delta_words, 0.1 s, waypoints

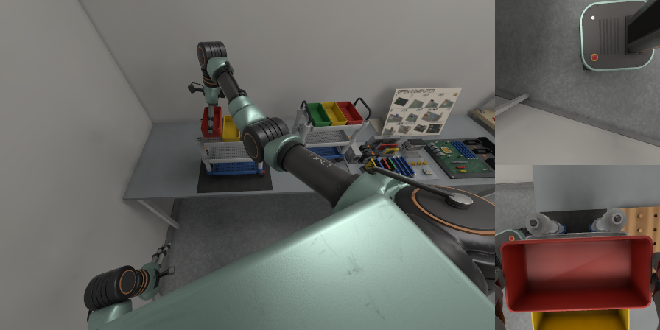R -147 451 553, -17 98 -1, -5 1 100, 126, tips 0 -82 142, 12 81 143, -12 82 143. L -269 691 9, 14 99 9, 29 5 -96, 126, tips 0 102 126, 12 -102 129, -12 -101 130. Base. Head -23 55. Camera 828, 0 82 57, 100 0 0

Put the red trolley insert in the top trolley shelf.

R down 12 tipaway 1 ccw 1 tipright 1t500512505i500494503m500488505 L right 0 tipaway 0t500500500i500500500m500499500 B500500500 E504500
